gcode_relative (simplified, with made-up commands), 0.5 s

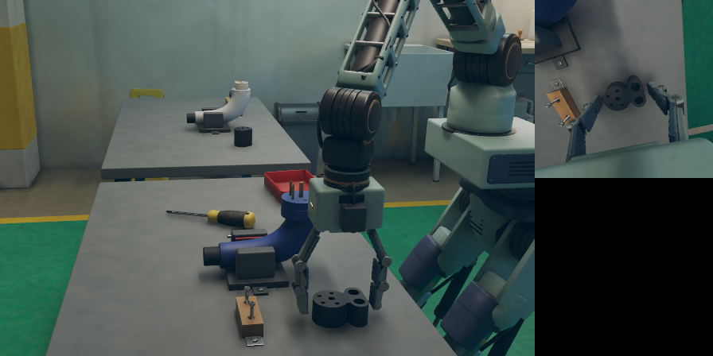R 429 397 32, 0 0 -100, -100 0 0, 98. Base. Camera 662 1175 476, -15 -94 -30, -99 15 2

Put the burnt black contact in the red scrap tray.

G91 G1 X0.2 Y-5.7 Z61.6
